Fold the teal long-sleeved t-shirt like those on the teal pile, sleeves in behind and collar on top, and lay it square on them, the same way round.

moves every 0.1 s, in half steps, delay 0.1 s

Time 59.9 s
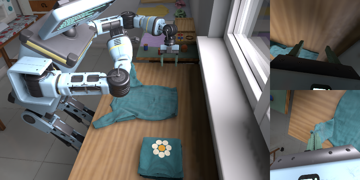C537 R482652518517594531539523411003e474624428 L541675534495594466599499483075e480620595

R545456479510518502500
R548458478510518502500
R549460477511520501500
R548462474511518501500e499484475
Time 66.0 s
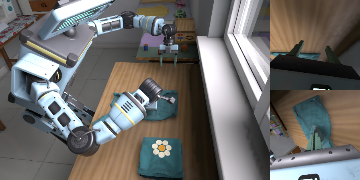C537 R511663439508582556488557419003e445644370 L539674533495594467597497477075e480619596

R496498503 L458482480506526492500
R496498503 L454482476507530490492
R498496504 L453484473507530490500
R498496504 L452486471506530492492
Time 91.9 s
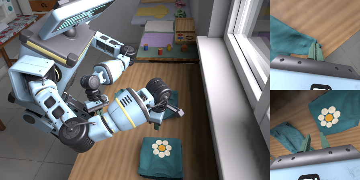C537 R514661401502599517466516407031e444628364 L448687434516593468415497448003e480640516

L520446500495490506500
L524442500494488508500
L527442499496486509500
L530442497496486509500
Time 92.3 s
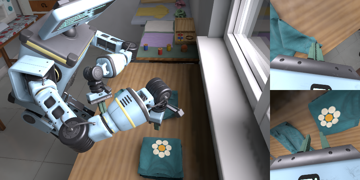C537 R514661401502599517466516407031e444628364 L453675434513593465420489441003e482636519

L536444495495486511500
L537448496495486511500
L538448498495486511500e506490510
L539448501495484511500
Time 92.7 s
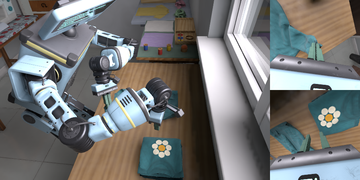C537 R514661401502599517466516407031e444628364 L461663433510592463428481433002e484632522

L540450504496484509500
L543452507494484508500
L544452510492482507500
L548452511492480507500
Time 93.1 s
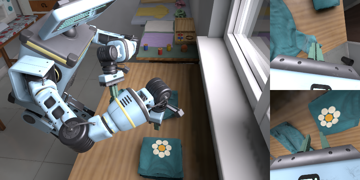C537 R514661401502599517466516407031e444628364 L470651435509591460439473425002e486628526

L548454511494480508500
L552456511495480506500
L552460511493482506500
L551466513492482507500
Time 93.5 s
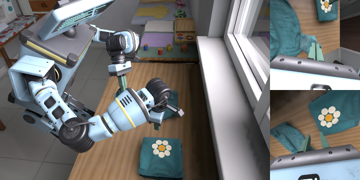C537 R514661401502599517466516407031e444628364 L482642438510590457452466419002e488625530

L550468515494480508500
L551474519496480509500
L550478526496480509500
L545482530498480510500
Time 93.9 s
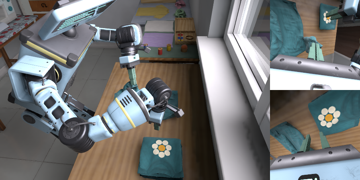C537 R514661401502599517466516407031e444628364 L493636442510588455468460414002e489623535

L543484536498480508500
L537488535498484508500e504506524
L528492529499488506500
L519498520500492504500
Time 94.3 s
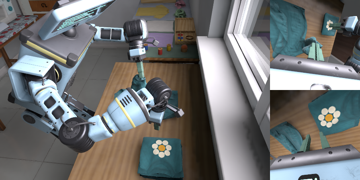C537 R514661401502599517466516407031e444628364 L501633449511589455481457412002e490623540

L512498512499494502500
hold
hold
L500500500
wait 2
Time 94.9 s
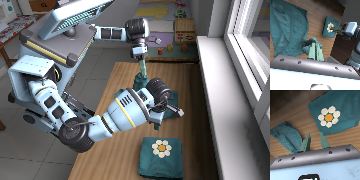C537 R514661401502599517466516407031e444628364 L502633451511589455483457411002e491623541

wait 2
L501500507
L502500514499500502500
L503502526498500504500
L505504540498500504500
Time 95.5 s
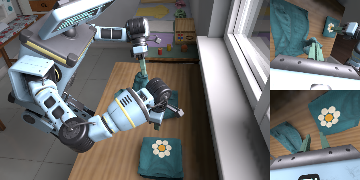C537 R514661401502599517466516407031e444628364 L503633454510588454484456412002e491624544

L508506553498502504500
L510508562497502505500
L511512565499502506500
L509514564499502506500
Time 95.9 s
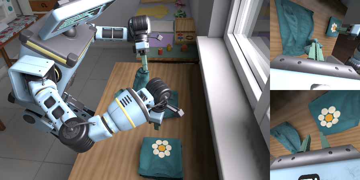C537 R514661401502599517466516407031e444628364 L505635467507588453484454413002e491629556

L509516562497502505500
L510520562495502506500
L509528560495500506500
L509534560495500506500
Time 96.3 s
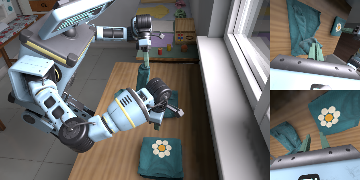C537 R514661401502599517466516407031e444628364 L506639481502586450485451414002e488635570

L509538555495502506500
L509540551496502505500
L506538543496502505500
L506532534
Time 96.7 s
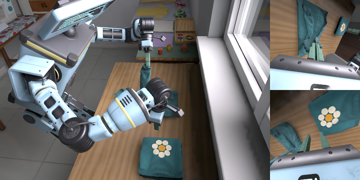C537 R514661401502599517466516407031e444628364 L508648492498584447486447416002e483642581

L505522522498500504500
L501514512
L500506504
hold
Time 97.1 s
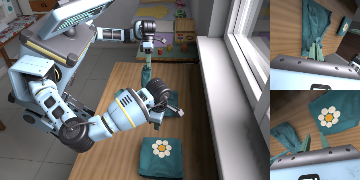C537 R514661401502599517466516407031e444628364 L508651496497584446487446417002e481644585

hold
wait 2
R494500504500500500492
R484500510
R474500518497496501500 L499500502498500499500
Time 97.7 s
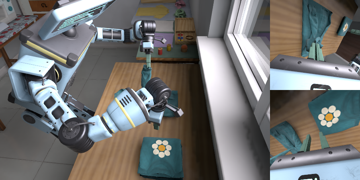C537 R512661402502599517466516407023e443628364 L508651496497584446487446417002e481644585

R462502529496494500492
R448502540496494500500
R439504549496494500493
R439504555496492500500
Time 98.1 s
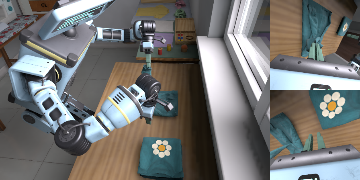C537 R502661410502599513470513405007e440629361 L508651496497584445487445417002e481644585

R442504561496492500500
R447506566496492500500
R449508571495492502500e518500513
R450510578495494502500
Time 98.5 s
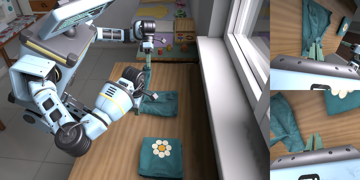C537 R489663425502600509476509403007e442630363 L508651496497584445487445417002e481644585

R453510582496494500503e536494528
R453514586496494503503e543488536
R453514591496494503496e550494548
R455518591496494500500e554502559
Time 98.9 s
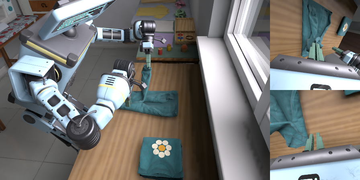C537 R479665444500600505481505402002e451629371 L508651496497584445487445417002e481644585

R457520590496496500500e555486561
R461522583495496502500e552486567
R466522577495494502500
R470524572496494500500
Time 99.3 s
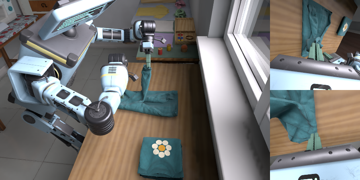C537 R470670462500600501484501401002e462628386 L508651496497584445487445417002e481644585

R474528565
R477534558497498501500
R480538552497500501500
R487538538498500499500
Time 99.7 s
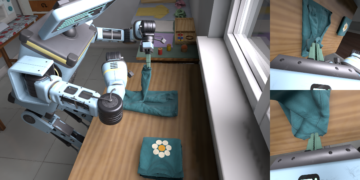C537 R465678476500600498486498401002e468633401 L508651496497584445487445417002e481644585

R492536521
R497532505 L501500498
R498524499500500500500
R498516499
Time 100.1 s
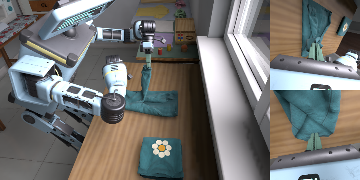C537 R464685478500600497486497401002e468637403 L508651496497584445487445417002e481644585

R500508500
R500504500
hold
hold
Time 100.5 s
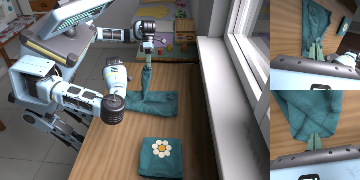C537 R463686478500600497486497401002e468638403 L508651496497584445487445417002e481644585

hold
R502504501
R504510500
R504516500
R503518499
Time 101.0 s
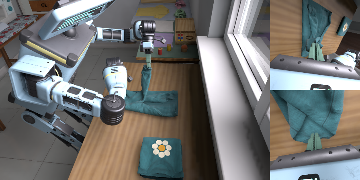C537 R464688478500600498486498401002e468639403 L508651496497584445487445417002e481644585

R503514499
R503508499
R501504498
R500504500
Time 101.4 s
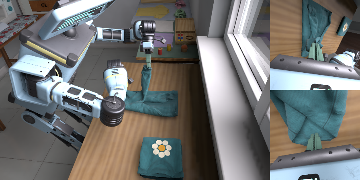C537 R465690478500600497486497401002e467640403 L508651496497584445487445417002e481644585

R500504500
R500504500
R500504500
hold
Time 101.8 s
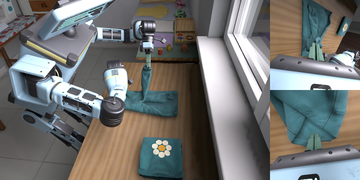C537 R465691478500600497486497401002e467640403 L508651496497584445487445417002e481644585

R500504500
R500504500
R500504500
hold
R500504500
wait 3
R499504493499500502540
